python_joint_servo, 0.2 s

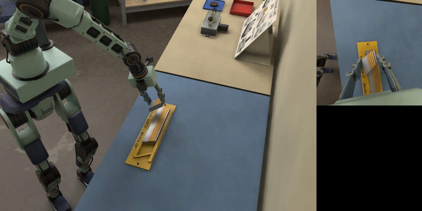R joints 7 42 44 115 -43 21 -59, 460 298 957, 15 32 -94, 82 50 30, 49. Torso joints 436. Camera 1077 -382 1852, -47 53 -71, 74 67 1
arm.servo_j([0.131, 0.730, 0.776, 1.999, -0.757, 0.374, -1.033])
arm.gripper.move(0.049)
torso.move(0.436)

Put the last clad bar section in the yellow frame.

arm.servo_j([0.293, 0.772, 0.833, 1.966, -0.719, 0.437, -1.149])
arm.gripper.move(0.039)
